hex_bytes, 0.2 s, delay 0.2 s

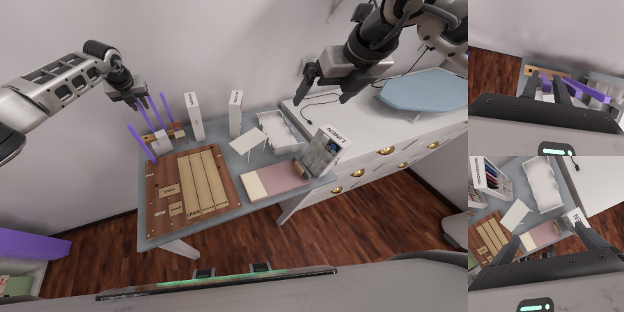R 214 222 343, -3 94 34, 100 0 9, 110. L -355 360 507, -12 93 34, 94 0 34, 29. Base. Head -5 53. Camera 539, 0 80 60, 100 0 0

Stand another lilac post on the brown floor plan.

80080080080080080000081D7FE7BB800800800FF3800800800800800
